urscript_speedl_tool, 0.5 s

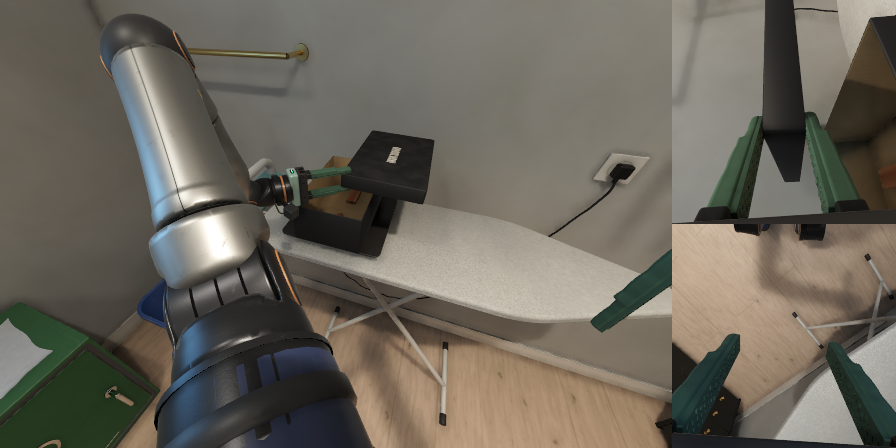R 263 208 76, 0 100 0, -42 0 91, 80. L 23 311 537, 94 2 34, -2 100 -2, 35. Camera 1401, 0 64 76, 100 0 0

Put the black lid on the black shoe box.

speedl(in_tool([0.000, 0.000, 0.000, 0.00, 0.00, 0.00]), a=5) # right
rq_move(0) # right
speedl(in_tool([-0.069, 0.006, -0.187, -0.05, 0.01, 0.01]), a=5) # left
rq_move(160) # left
